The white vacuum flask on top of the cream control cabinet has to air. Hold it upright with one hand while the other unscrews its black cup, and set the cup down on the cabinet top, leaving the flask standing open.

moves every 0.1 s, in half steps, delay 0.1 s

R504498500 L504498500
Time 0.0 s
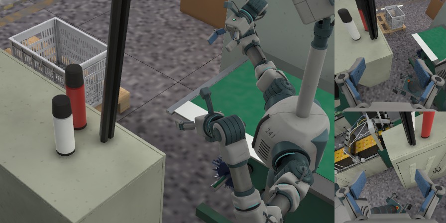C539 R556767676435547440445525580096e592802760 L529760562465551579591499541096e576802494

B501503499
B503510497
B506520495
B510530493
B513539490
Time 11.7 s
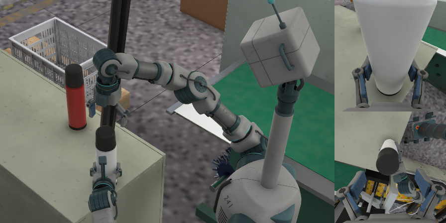C539 R462782581501600500593499463096e530765603 L462833583498526597600500502065e488841458

hold
hold
hold
hold
R506500503 L502496504
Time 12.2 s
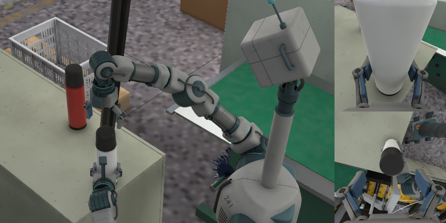C539 R462782581500600500593500463096e530765604 L462833583498526597600500502065e488841458

R507502507 L503496506
R507502509 L503496506
R507500507 L503496506
hold
hold
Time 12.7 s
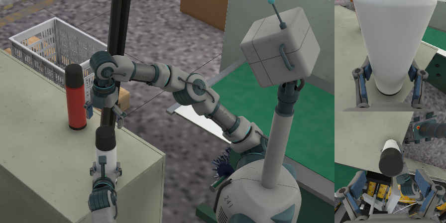C539 R462783582500600500593500463096e530765606 L462833584498526597600500502065e487841458

hold
R502526500500514500500 L504496500500500500490
R500556500500528500500
R500574502498532500500
R504576502498530502500
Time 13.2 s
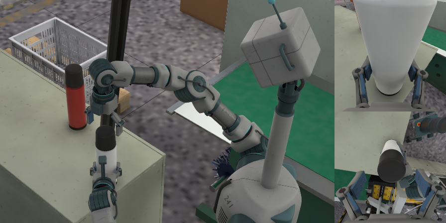C539 R461793581500600500586500448096e531765612 L462833584498526597600500502065e487841458

R506560503500530502500
R506540503500530500500
R504518500498518500500
hold
hold
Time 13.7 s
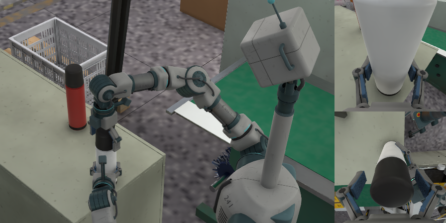C539 R461803581500600500574500432096e532766617 L462833584498526597600500502065e487841458

R506496503500500500460
R504498502500500500460
R504498500500500500460
R504498500500500500460
R502500504500500502460 L506498501
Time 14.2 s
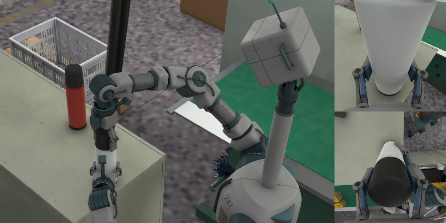C539 R462803581501600500574499432064e532766617 L462833584499526597600499502065e487841459

R502498504500500502490
R502500502502500502490
R502500502502500500490
hold
hold
